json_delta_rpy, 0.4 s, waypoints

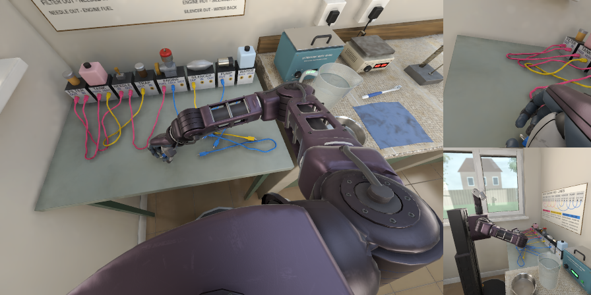R 377 94 38, -28 30 -91, 73 69 0, 8, tips 15 25 91, 15 54 91, 5 37 62, -8 34 55, -18 33 50. Base. Head -19 62. Camera 112 -23 521, 44 -15 -88, -33 -94 0

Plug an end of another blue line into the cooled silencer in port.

{"arm": {"position": {"x": -1.7, "y": 0.5, "z": -8.6}, "rotation": {"roll": -6.2, "pitch": -6.4, "yaw": 3.7}, "grip": 0.09, "thumb": {"thumb_x": 0.1, "thumb_y": 0.5, "thumb_z": 0.3}, "index": {"index_x": 0.0, "index_y": -0.4, "index_z": 0.3}, "ring": {"ring_x": 0.0, "ring_y": 0.0, "ring_z": 0.1}, "little": {"little_x": 0.3, "little_y": 0.1, "little_z": -0.3}}, "base": {"forward": -0.1, "left": 0.0, "turn_left": 0.0}, "head": {"pan": 0.1, "tilt": 0.0}}
